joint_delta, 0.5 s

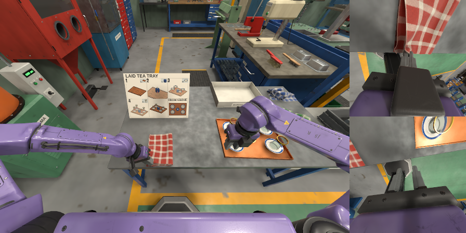R joints 80 74 111 137 53 123 19, 350 -236 996, 0 0 -100, 2 -100 0, 27. L joints 120 53 33 136 -81 -39 86, 334 127 842, 0 -40 -92, 10 -91 39, 2. Torso joints 739. Base. Head 0 50. Camera 127 0 1451, 64 0 -77, 0 -100 0

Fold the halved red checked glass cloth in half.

R500500500500499501500500 L497511492502490504480502 B500500500
